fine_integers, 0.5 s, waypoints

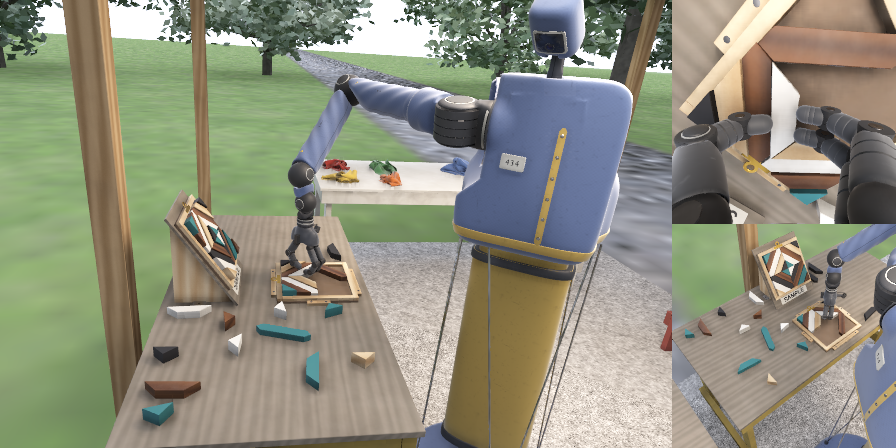R 143 -705 878, 0 1 -100, 14 99 1, 26, tips 0 -25 159, 15 23 160, -15 23 161. Base. Camera 1479 119 1659, -83 -44 -35, -49 87 6
14296,-70522,87762,2205,31335,196,2578,0,-2499,15891,1517,2333,16038,-1517,2325,16062,0,0,0

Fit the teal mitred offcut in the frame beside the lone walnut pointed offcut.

17985,-67827,90050,2208,31339,198,3308,0,-2828,15895,1517,2622,16042,-1517,2611,16068,13,2,10
